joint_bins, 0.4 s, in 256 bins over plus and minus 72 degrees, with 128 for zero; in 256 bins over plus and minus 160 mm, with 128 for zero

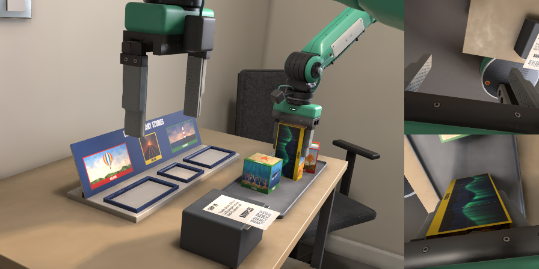R joints 125 28 -136 113 -69 55 164, 524 -152 80, 0 0 -100, 99 -15 0, 69. L joints 143 70 -127 99 109 -100 26, 512 480 282, 0 0 -100, 0 -100 0, 110. Torso joints 543. Base. Camera 260 883 401, 43 -86 -28, -88 -47 9

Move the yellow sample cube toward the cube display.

125 132 134 122 128 136 102 147 128 128 128 128 128 128 128 255 128 128 128 128
